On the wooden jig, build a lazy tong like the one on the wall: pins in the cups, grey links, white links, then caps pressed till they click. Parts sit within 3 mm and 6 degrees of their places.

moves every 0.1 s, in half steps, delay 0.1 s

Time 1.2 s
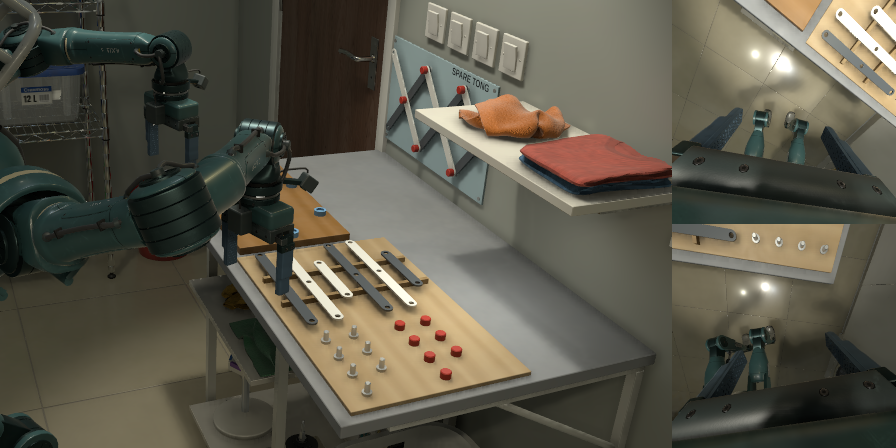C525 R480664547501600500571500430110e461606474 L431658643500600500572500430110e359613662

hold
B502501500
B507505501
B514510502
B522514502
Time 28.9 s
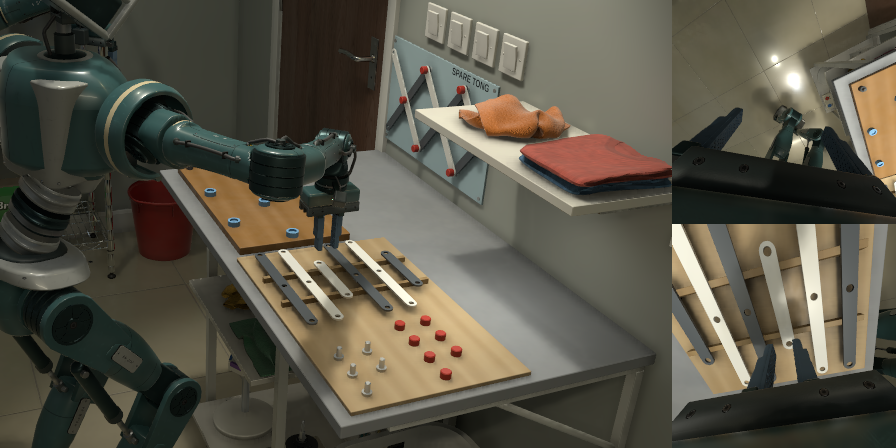C525 R509701648501600500409501458024e484634580 L358658779500600500597500474110e290631765

R515498397e441426465
R514500394
R511500396
R511500396
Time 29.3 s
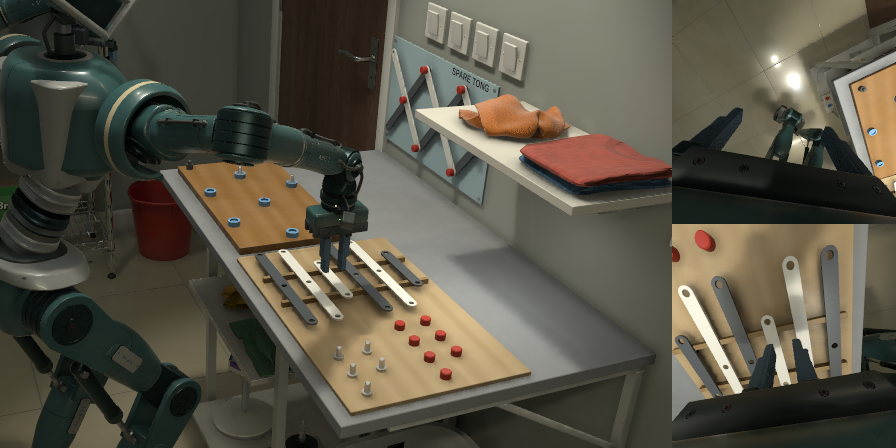C525 R512701624501600500409501458024e471617571 L358658779500600500597500474110e290631765

R509500395
R507500395
R505500396
R505500396
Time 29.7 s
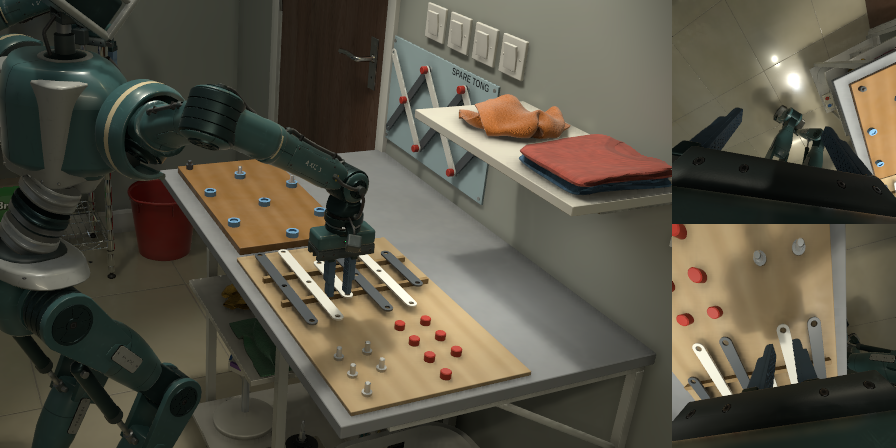C525 R514701601501600500409501458024e460609567 L358658778500600500597500474110e290631765

R505500396
R503508402
R503516410
R503524439
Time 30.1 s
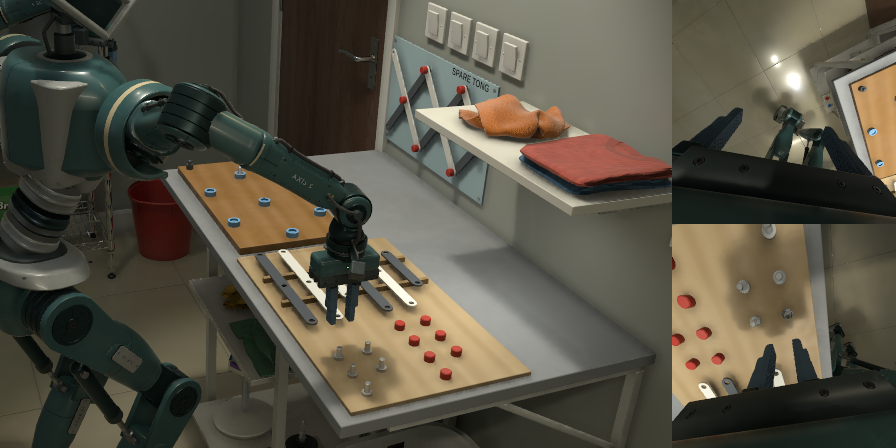C525 R515702579500600500409500458024e453608564 L358658779500600500597500474110e290631765

R501530471
R499520494
R500506500
hold
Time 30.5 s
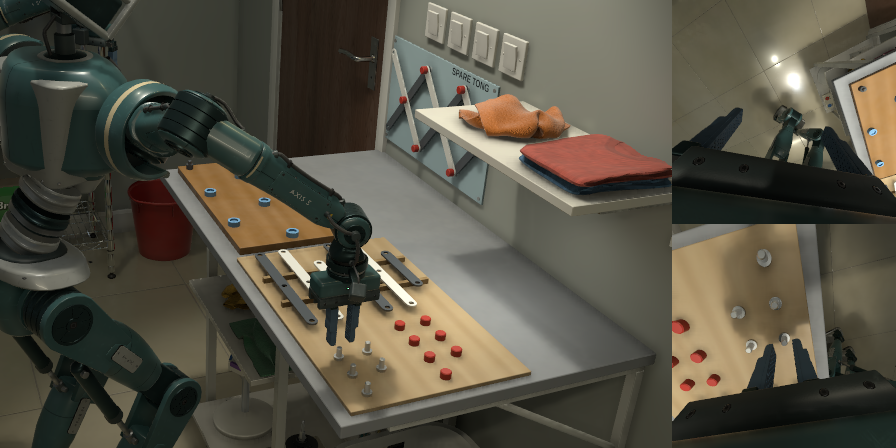C525 R516707572500600500409500458024e453611563 L358658779500600500597500474110e290631765

hold
hold
R500514500
R500530500
R500532500
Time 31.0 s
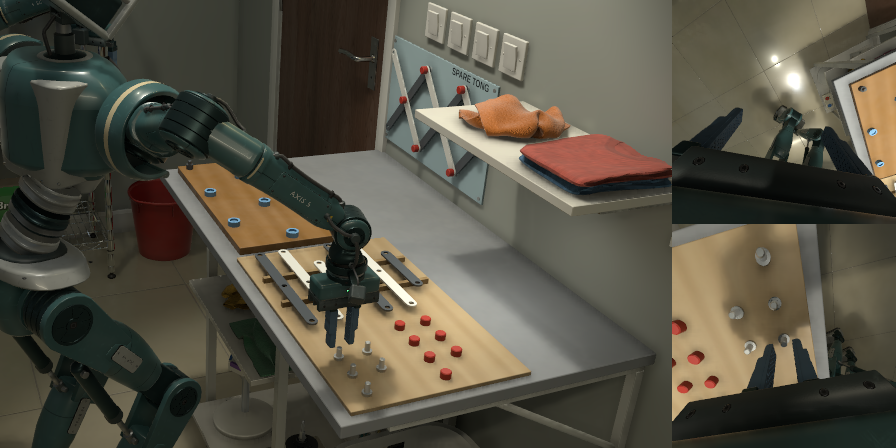C525 R515709572500600500409500458024e454611563 L358658779500600500597500474110e290631765

R500524500
R500512500
R500504500
hold
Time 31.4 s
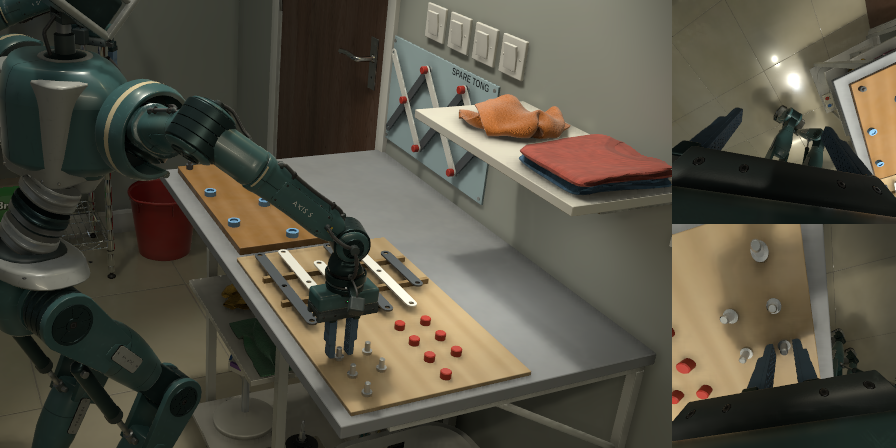C525 R515714572500600500409500458024e456613564 L358658779500600500597500474110e290631765

hold
R500500500500500500476
hold
hold
hold
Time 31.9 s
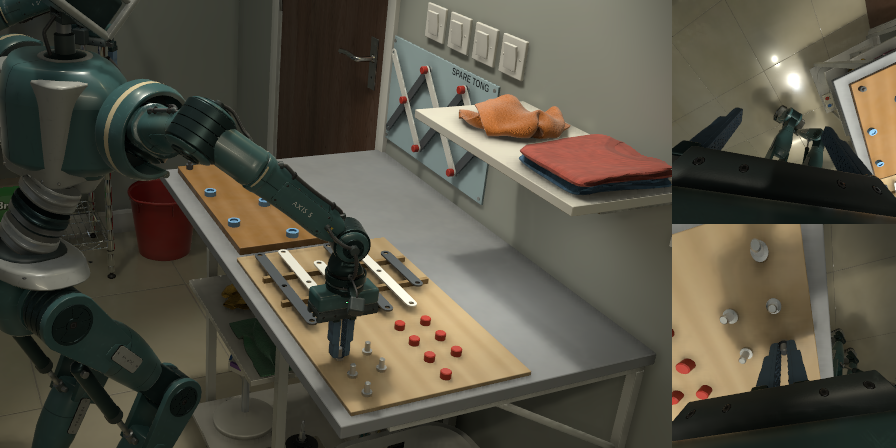C525 R515714572500600500409500458009e456613564 L358658779500600500597500474110e290631765

hold
hold
Re492512492
Re483526484
Re480534481
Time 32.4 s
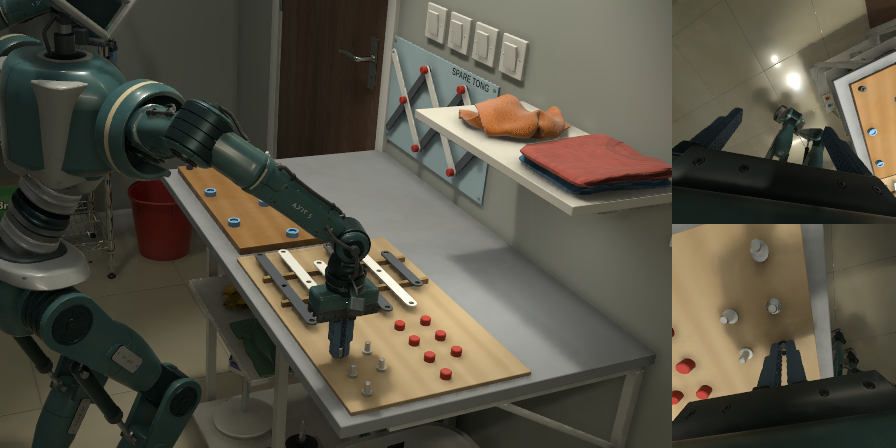C525 R515714572500600500409500458008e455614563 L358658779500600500597500474110e290631765

Re480538481
Re478542480
Re480544483
Re481546485
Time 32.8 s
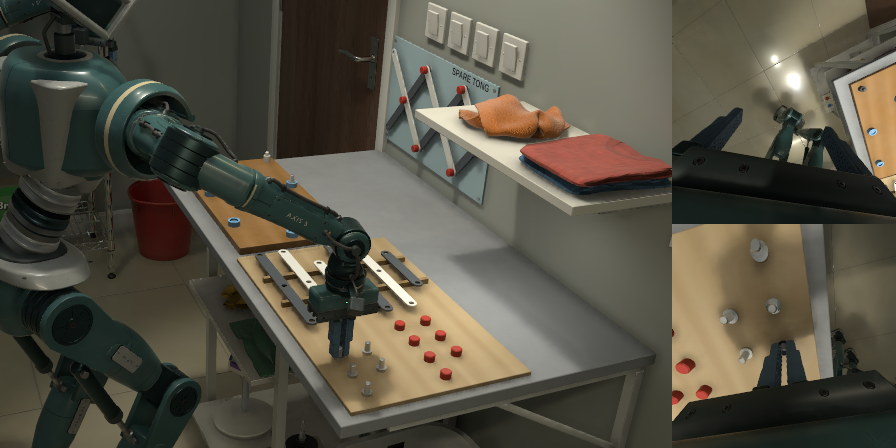C525 R515714572500600500409500458008e451622558 L358658779500600500597500474110e290631765

Re482546487
R502500500e484546490
Re487546493
Re483548492
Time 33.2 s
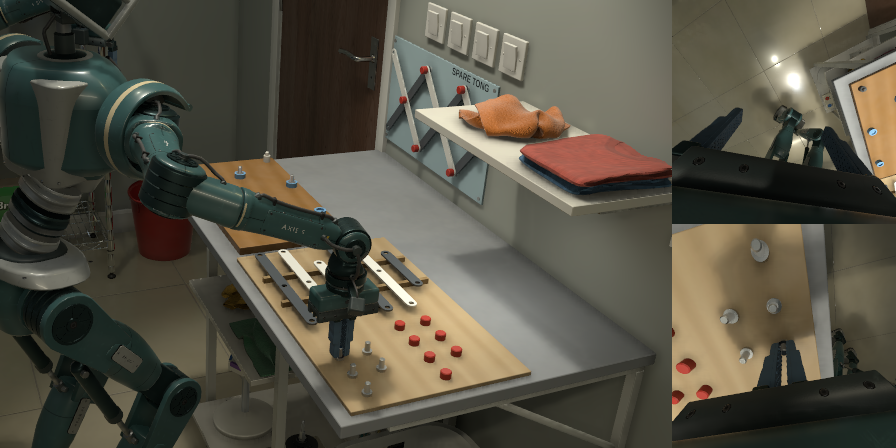C525 R516714572500600500409500458008e447633556 L358658778500600500597500474110e290631765

Re484552496
R500498502500498500500e488552499
R500476502e488528499
R501450506
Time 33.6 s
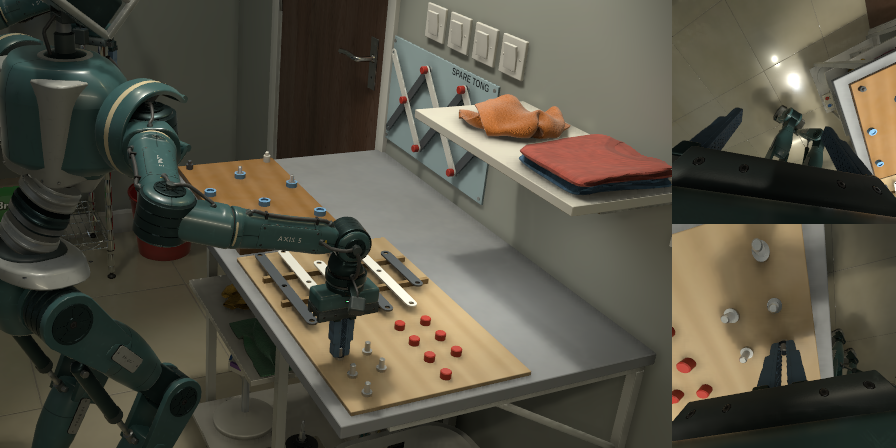C525 R515713572500600500409500458008e444644555 L358658778500600500597500474110e290631765

R502440533
R505444565
R506464586
R507484598e544502513
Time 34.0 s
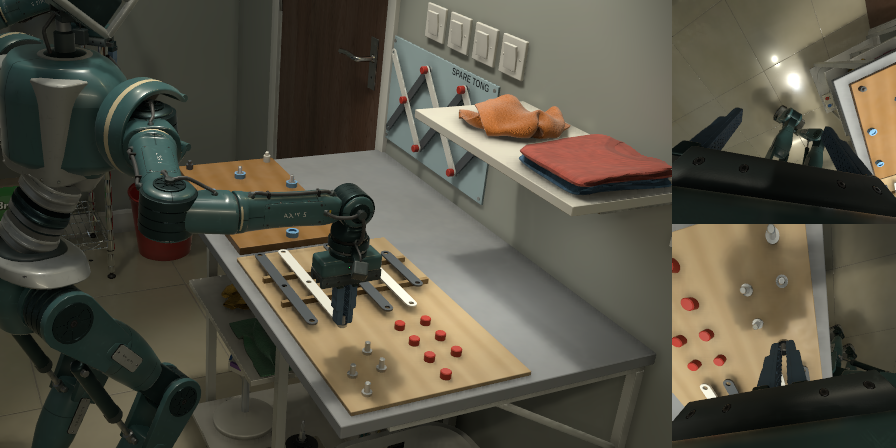C525 R516701582501600499409500458008e445642555 L358658779500600500597500474110e290631765

R506496602e550504516
R503500604e556500522
R501500603e556500524
R499500605
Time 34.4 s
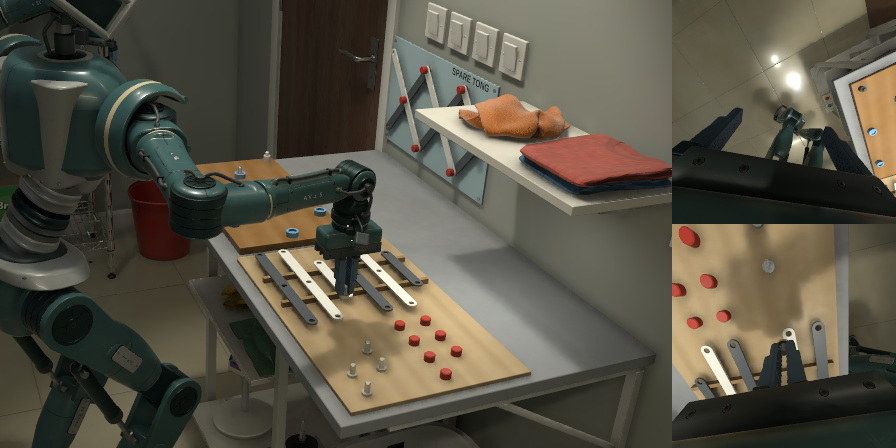C525 R517700605500600499409500458008e456642559 L358658779500600500597500474110e290631765

R497500604
R494502601
R492500601
R489500602
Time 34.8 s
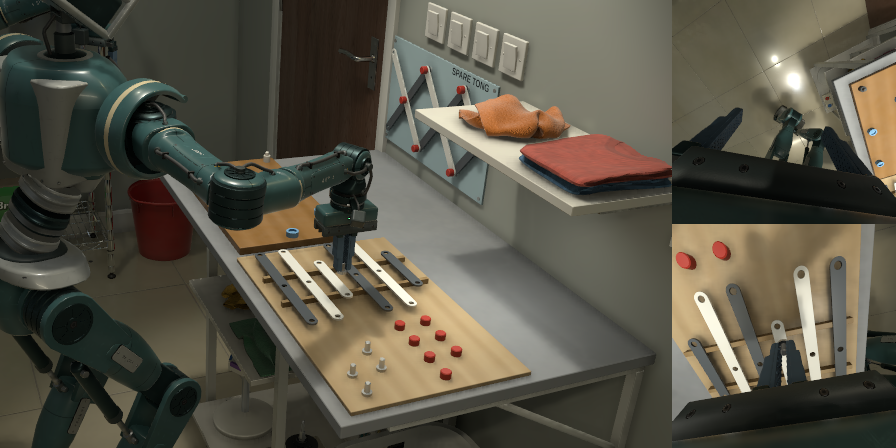C525 R516700629500600499409500458008e470641567 L358658779500600500597500474110e290631765

R485500601
R482500600
R479500602
R476500599500502502500
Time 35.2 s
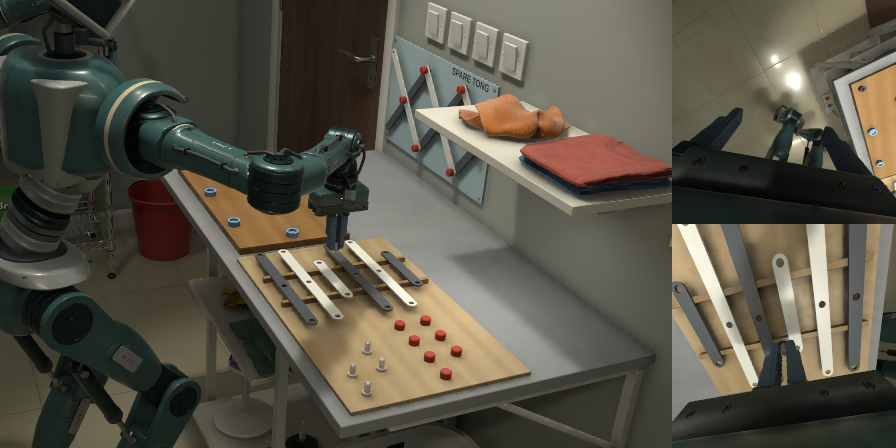C525 R512700652501600500409500457008e484639579 L358658778500600500597500474110e290631765

R470498598
R466500595
R461500593
R457500592e533490584 Le500502500
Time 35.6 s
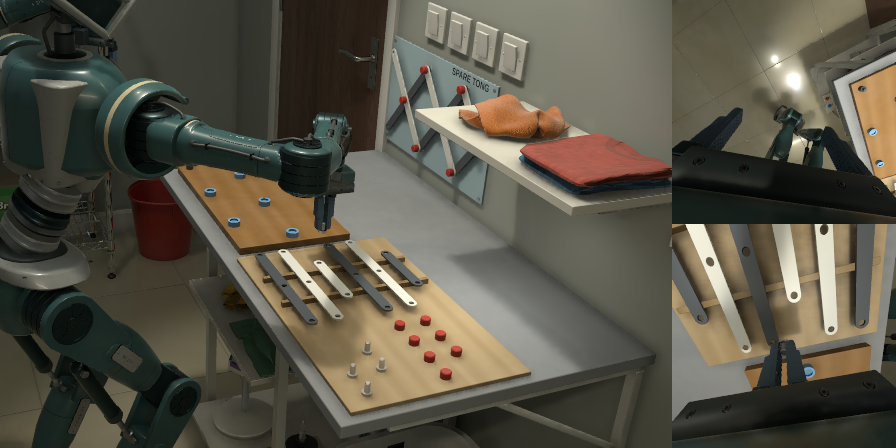C525 R505700674500600499409499458008e495639597 L358658779500600500597500474110e290631765

R451500589
R446498586
R437500581
R432500576e509486591
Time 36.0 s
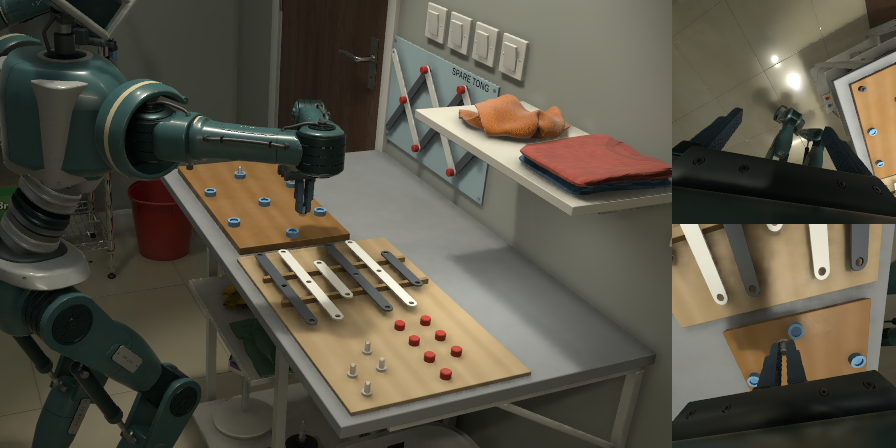C525 R493700693500600499409500458008e501637617 L358658779500600500597500474110e290631765

R438502559501494502500e500438576
R461502532501496502500e486390558
R492498506500504500500e474382537
R499494504e474408531
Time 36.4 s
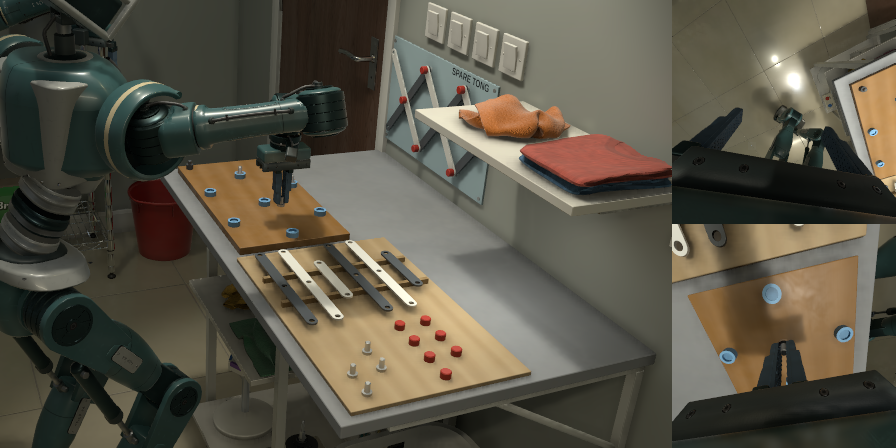C525 R482700704499600500410499457008e501625634 L358658779500600500597500474110e290631765

R492498506500502500500e478442530
R487502509e478454532
R487500511e480464530
R487498511500500498500e483472529
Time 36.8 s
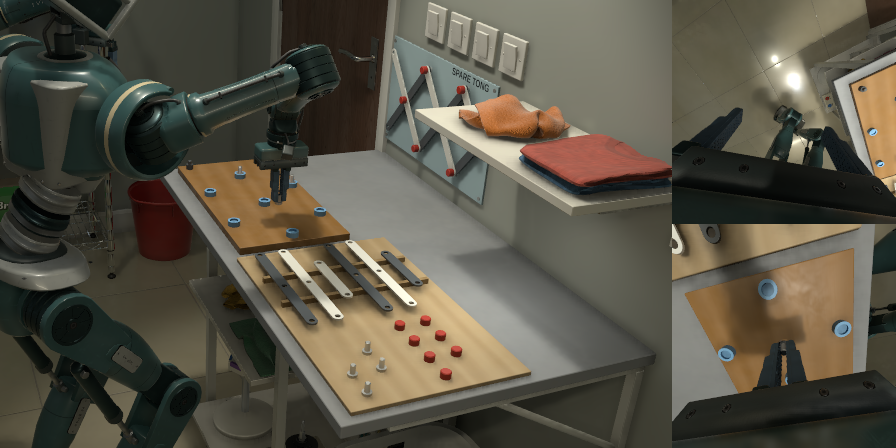C525 R480700706500600500409500458008e495609641 L358658779500600500597500474110e290631765

R485500511e483474527
R485500511e481476528
R479500518e473470537
R454500536e446452571
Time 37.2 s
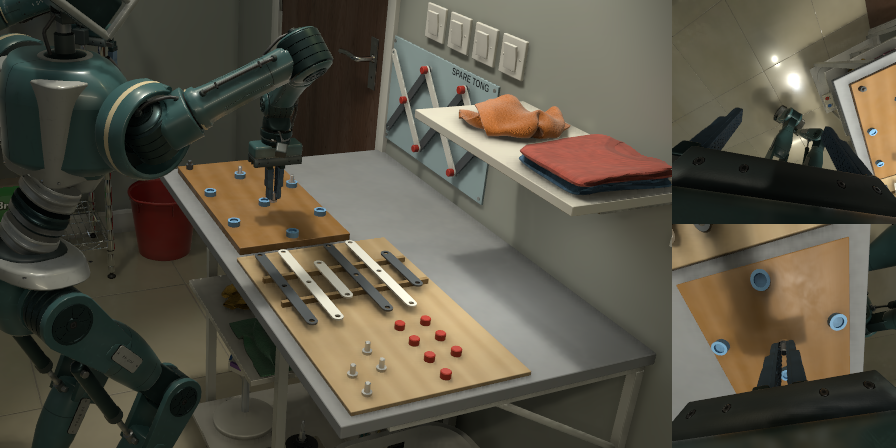C525 R477700708500600500409500458008e491603647 L358658778500600500597500474110e290631765

R429500555e420446598
R419498562e412458600
R419498562500502500500e415474586
R419500562e417484577
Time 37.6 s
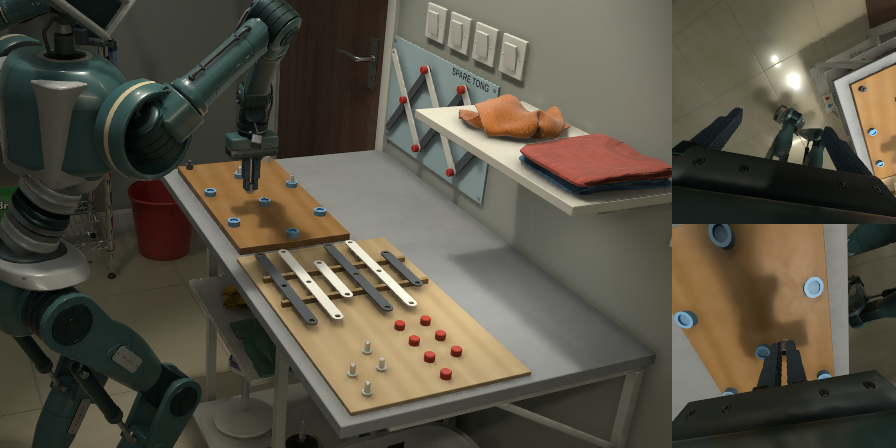C525 R461700720500600500409500458008e476593666 L358658779500600500597500474110e290631765

R419502562e421494569
R419504561e425504562
R427510554e434512552
R452518538e453516540
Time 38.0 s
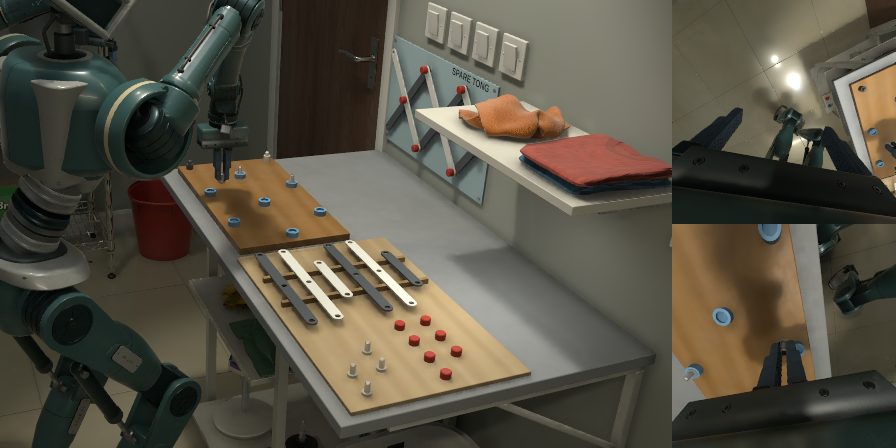C525 R443700734500600500409500458008e458591681 L358658779500600500597500474110e290631765

R477522519e475514525
R492514506
hold
hold
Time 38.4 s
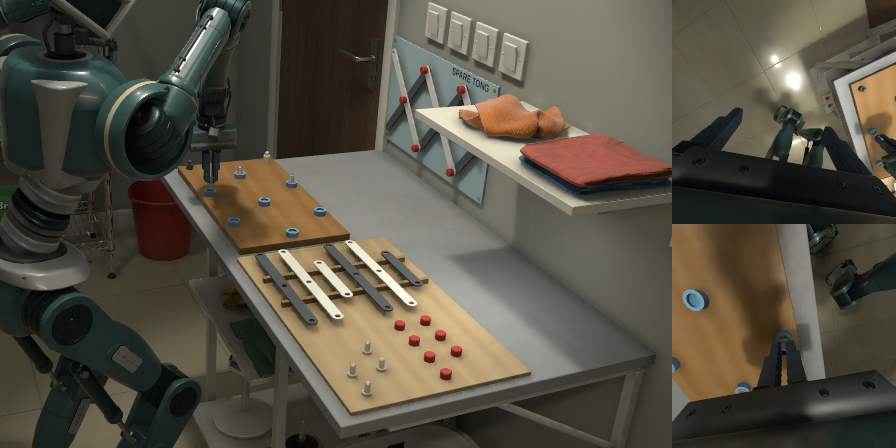C525 R438704737500600500409500458008e451594688 L358658779500600500597500474110e290631765

R502500499
hold
hold
R500502500
R500512502
